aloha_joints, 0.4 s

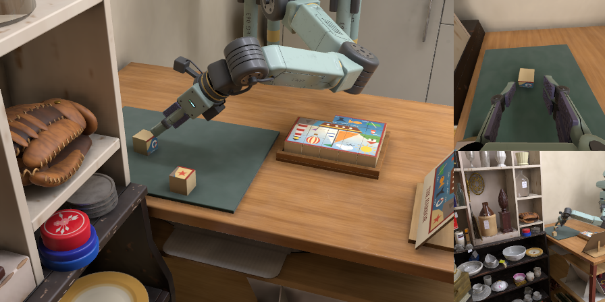R joints -45 78 67 82 64 87 58, 787 -100 85, -9 -73 -68, -99 11 0, 52. Torso joints 579. Base. Camera 1742 383 657, -80 -30 -52, -34 94 -1
[-0.787, 1.363, 1.174, 1.434, 1.121, 1.516, 1.013, 0.43, 0.579, 0.000, 0.000, 0.000]

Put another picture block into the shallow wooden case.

[-0.728, 1.347, 1.163, 1.314, 1.087, 1.564, 1.139, 0.43, 0.579, 0.000, 0.000, 0.000]
